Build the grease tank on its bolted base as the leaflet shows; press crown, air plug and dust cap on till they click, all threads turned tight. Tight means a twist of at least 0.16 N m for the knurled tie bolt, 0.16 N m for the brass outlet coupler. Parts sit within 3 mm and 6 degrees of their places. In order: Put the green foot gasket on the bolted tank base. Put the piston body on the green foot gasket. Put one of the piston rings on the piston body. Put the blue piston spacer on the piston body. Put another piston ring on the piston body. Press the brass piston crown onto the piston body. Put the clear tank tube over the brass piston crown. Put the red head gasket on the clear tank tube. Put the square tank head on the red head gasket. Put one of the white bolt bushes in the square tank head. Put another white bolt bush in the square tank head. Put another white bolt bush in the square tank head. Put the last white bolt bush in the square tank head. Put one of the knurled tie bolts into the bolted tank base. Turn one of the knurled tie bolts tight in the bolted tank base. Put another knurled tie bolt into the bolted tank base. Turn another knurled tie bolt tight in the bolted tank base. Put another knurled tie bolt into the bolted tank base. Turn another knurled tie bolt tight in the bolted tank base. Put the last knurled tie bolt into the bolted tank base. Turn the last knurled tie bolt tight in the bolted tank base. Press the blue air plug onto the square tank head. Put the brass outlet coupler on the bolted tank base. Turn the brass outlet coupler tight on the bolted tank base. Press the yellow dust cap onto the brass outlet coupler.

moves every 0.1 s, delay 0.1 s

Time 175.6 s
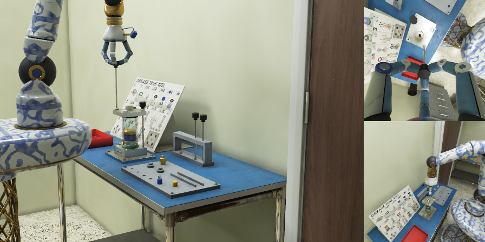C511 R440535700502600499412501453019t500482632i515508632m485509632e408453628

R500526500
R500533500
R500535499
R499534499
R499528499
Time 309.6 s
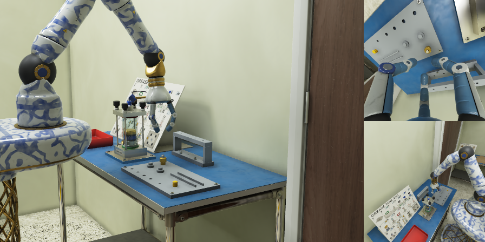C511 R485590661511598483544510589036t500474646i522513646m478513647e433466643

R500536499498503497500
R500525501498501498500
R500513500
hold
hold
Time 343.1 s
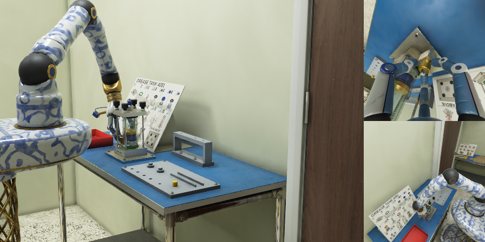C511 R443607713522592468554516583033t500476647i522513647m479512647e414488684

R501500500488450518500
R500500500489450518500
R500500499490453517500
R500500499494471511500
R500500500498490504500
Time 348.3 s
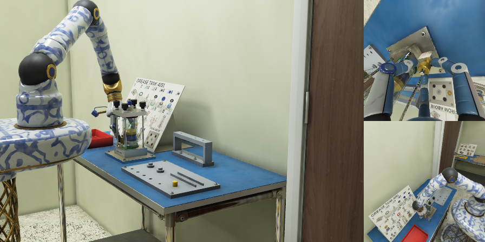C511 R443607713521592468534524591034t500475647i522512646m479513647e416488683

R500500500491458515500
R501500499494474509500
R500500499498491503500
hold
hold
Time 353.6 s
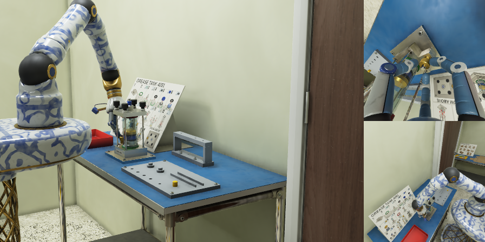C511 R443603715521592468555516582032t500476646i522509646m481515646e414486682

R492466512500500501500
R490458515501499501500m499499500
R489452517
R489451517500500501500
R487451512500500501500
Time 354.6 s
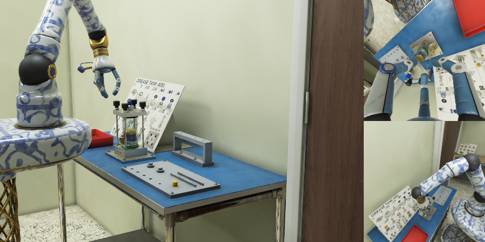C511 R429564714520594472552514584034t500475647i522512647m479513647e405466664

R493511447
R499512447500500501500
R506513448
R513513449500500502500
R520513452
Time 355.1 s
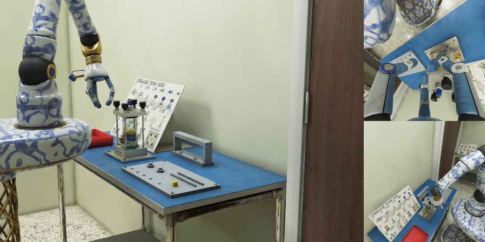C511 R428570685519595474552513585034t500475647i522512647m479513647e401456646

R526514455501500501500
R529513458501499501500
R532513459
R535513461500500500500
R536513462501500500500
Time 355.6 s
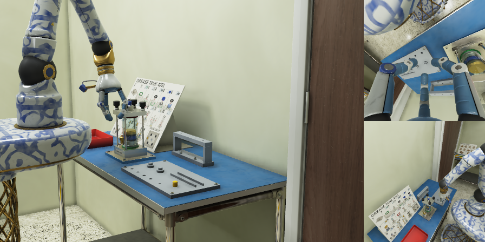C511 R444578660516596476550513585034t500475647i522512647m479513647e404453637

R536513461501499500500
R535513461501499500500
R536513461
R536513462501499500500
R536513462
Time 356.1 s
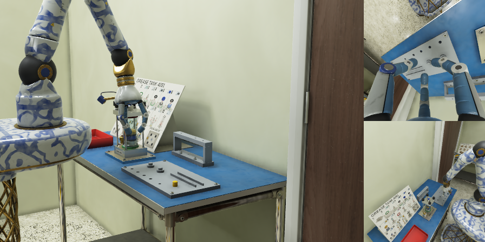C511 R463586639515596478549512586034t500475647i522512647m479513647e414455635

R536513461501500500500
R536513461501500500500
R537513461501499500500
R536514462
R536515462501499500500
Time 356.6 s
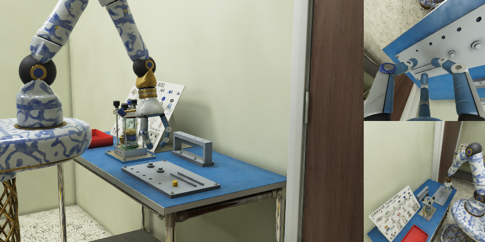C511 R482593617513597480548511587034t500475647i522512647m479513647e432461629

R534519464
R530526467501500500500
R523528476
R513525488
R505518496500499499500
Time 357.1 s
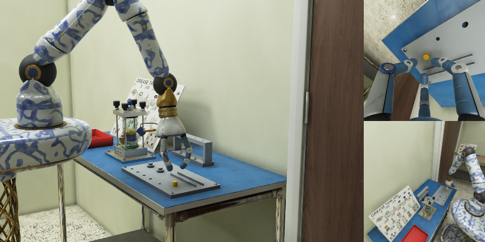C511 R497606600512598482548510587034t500475647i522512647m479513647e449473617

R502508500
hold
hold
R500500500
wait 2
R500501500
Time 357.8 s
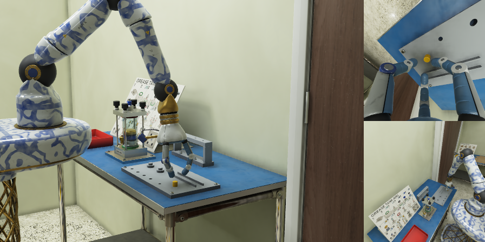C511 R498609599513598482547510588034t500475647i522512647m479513647e453477617

R500502500
hold
hold
hold
R499504500
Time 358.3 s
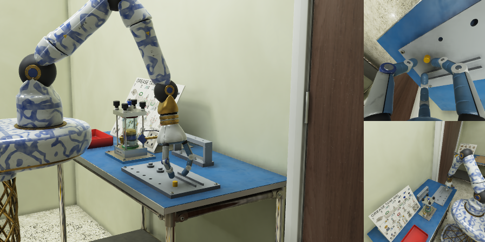C511 R498610599513598482547510588034t500475647i522512647m479513647e453477617

R498509500
R498512500
R499513500
R500511500
R499508500
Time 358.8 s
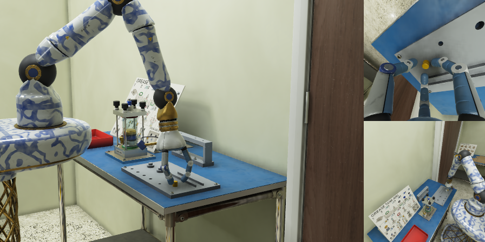C511 R497615599513598482547510588034t500475647i522512647m479513647e456480618

R500504500
Ri501501501
R500502499i502502501
hold
Rt500503500i500501502m503498500
R500500499t500505500i498499502m505497500
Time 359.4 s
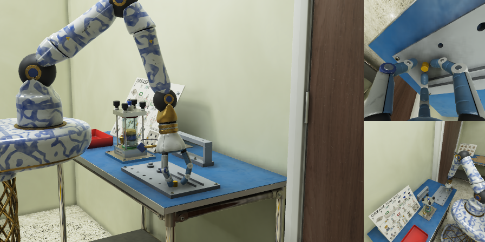C511 R497617600513598482547510588033t500475647i520512645m479513647e457482619

Rt500505500
R501500500t500505500i497498501m505497500
Rt500505500i496498500m505497500
R500500500t500505500i496498500m505497500
Rt500505500i496498500m505497500
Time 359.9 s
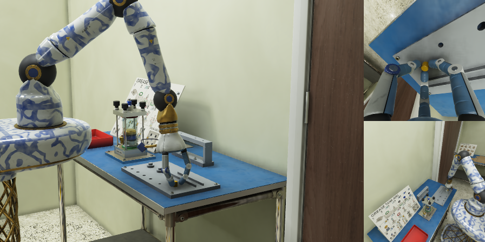C511 R498616600513598482547510588018t500483647i515509647m486509647e457482619

Rt500505500i496497500m505497500
R500498500t500503500i496497500m503498500
R499491502t500503498i496498498m505497497
R496484505t500506496i492495495m509495494
R488478516t500508496i490494494m511493493
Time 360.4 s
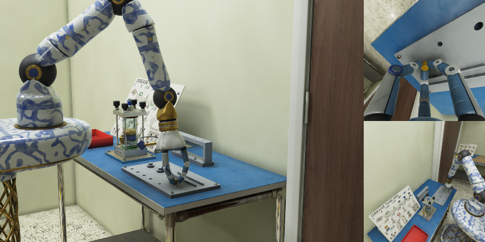C511 R497614600513598482547510588012t500486647i513508647m489507647e456480619

R479475527m509494494
R473475535i491495495
R471477538
R471478539
R470478540
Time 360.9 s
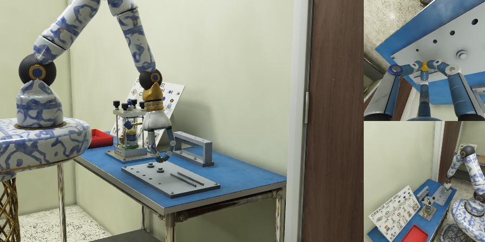C511 R484601617514597482547509588011t500487647i513507646m489506646e442468629

R470478540
R470478539
R470478540
R470478540499500501500
R470479540
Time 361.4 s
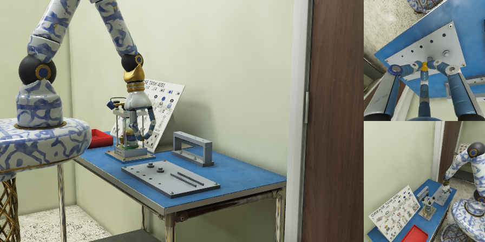C511 R468588639514597482547509588011t500487647i513507646m489506646e422458636

R470478540
R470478540
R470478540
R470478541
R471478541
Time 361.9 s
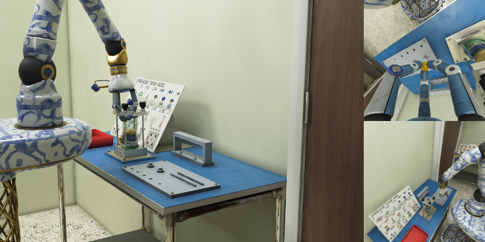C511 R451576661514597482547510588011t500487647i513507646m489506646e408454635

R473478541
R475478544
R479478546t500507496m508495496
R483479547
R488479548
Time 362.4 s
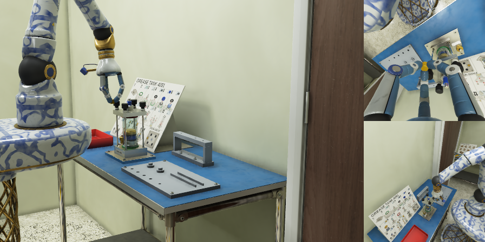C511 R438564685513597482547510588011t500487646i512507646m489506646e402453638

R492479550
R498481550
R502484551500500501500
R505497549
R507513543
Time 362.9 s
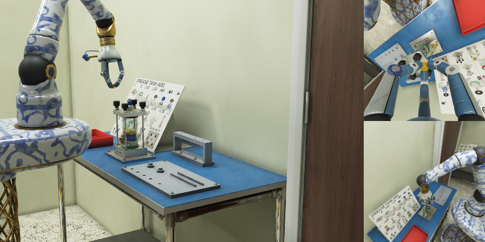C511 R435554713512597481547511587011t500487646i512507646m489507646e406459652

R508532524
R508547504
R508552493
R507553490
R507552490
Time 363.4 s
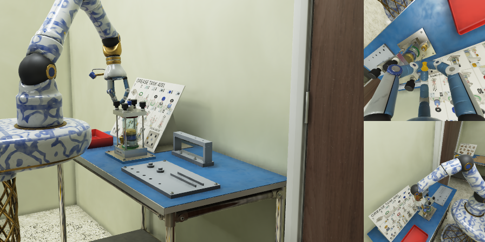C511 R439575720512597481547511588011t500487646i512507646m489507646e411469666

R506547490
R505537492
R503526494
R502513497
hold
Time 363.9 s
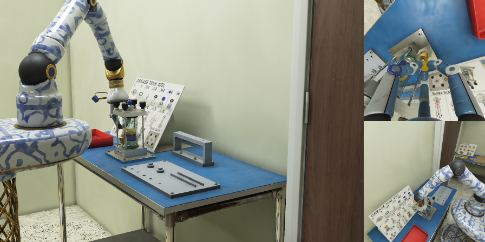C511 R442596716512597481547511588011t500487646i512507646m489507646e416477674

R500500500
hold
R500500499
R502502496
R504504493i491494494
R504506495
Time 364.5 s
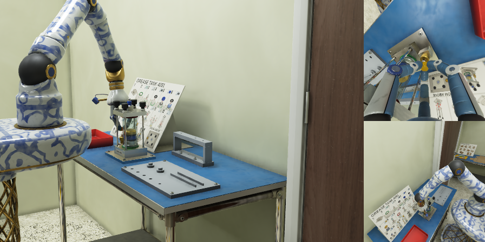C511 R443597714512597482547511588011t500487646i512507646m489507646e416477674

R502507498
R501507499
R500506499
hold
R500501500
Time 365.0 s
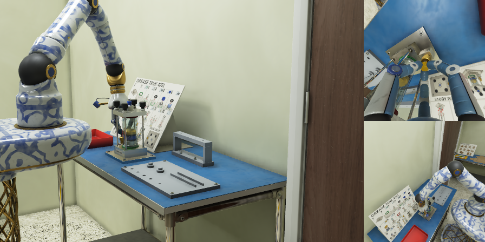C511 R444601713512597482547511588011t500487646i512507646m489506646e417479675

hold
hold
R499503500t500509496i489493494m511493494
R499507500t500515492i481489488m519488488
R500509500t500520488i476486482m524486482
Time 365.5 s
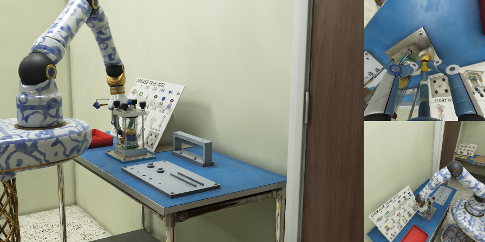C511 R443602713512598482547511588011t500487646i512507646m489506646e417479675

R500508500m525486482
R499507500i478486483
Ri479486485
hold
hold
R499502500
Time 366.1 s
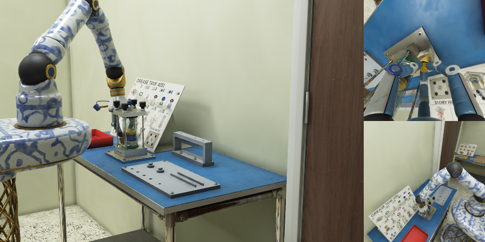C511 R444603713513597482547510588009t500487646i510507644m489505646e417480676

R499500500
R499497500
R499495500
hold
hold
R499496501500501500500t500516491i484488489m520489487
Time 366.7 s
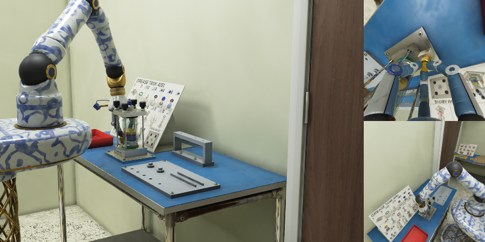C511 R444603713512598482547511588009t500487646i511507645m489506646e417480676

Rt500506497i494496497m507496496
Rt500499500i500501500m499500500
R499495501500499500500t500499500i501501500m499501500
R499490502t500499499i501501499m499501499
R498484503t500498499i502501499m499501499
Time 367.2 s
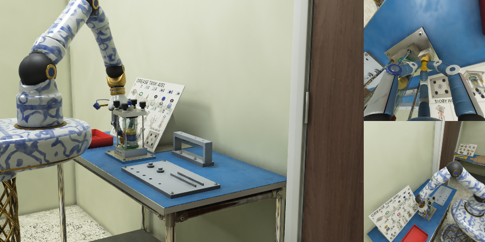C511 R443602714512598482547510588014t500485646i512508645m486507647e417479676

R497479505t500494500i506503501m494504500
R495475508t500491501i509504502m492505501
R492471513
R489469518m496503500
R487468520
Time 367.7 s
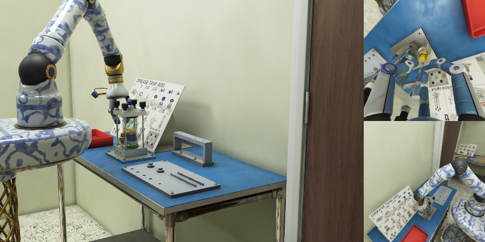C511 R441589718513598482547510588029t500477646i519511646m480511647e414474672

R488469519t500499500
R490475516i501501500
R493483512
R496491506
hold
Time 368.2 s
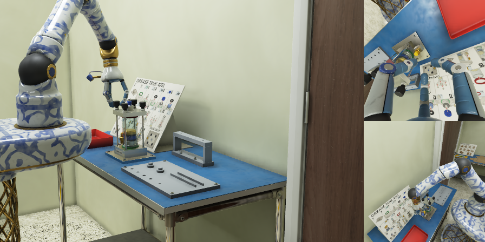C511 R435574727513598482547510588034t500475647i521512646m479513647e410472671

hold
hold
hold
hold
hold
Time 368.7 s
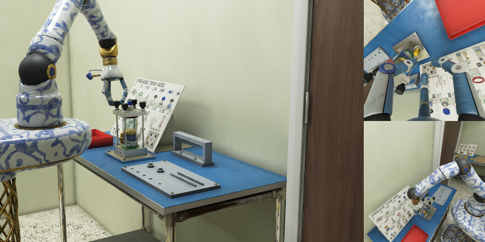C511 R435574727512598482547510588034t500475647i521513646m479513647e410472671

hold
hold
hold
hold
hold
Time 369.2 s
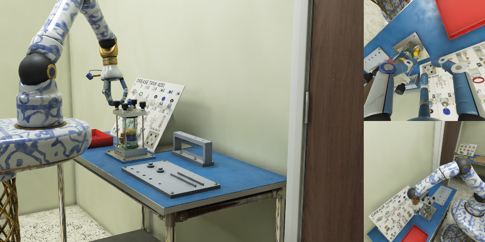C511 R435574727512598482547510588034t500475647i521513646m479513647e410472671

done
